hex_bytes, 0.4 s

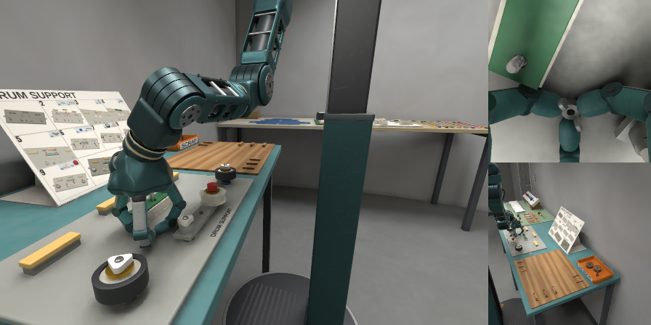R -163 235 349, 0 100 0, 96 0 -29, 13, tips 0 -15 137, 14 8 137, -12 7 137. Base. Camera 234, 0 28 96, 100 1 0

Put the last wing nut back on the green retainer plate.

800800800800800800FFF8008127E27D17E97D68227ED7D6800800800
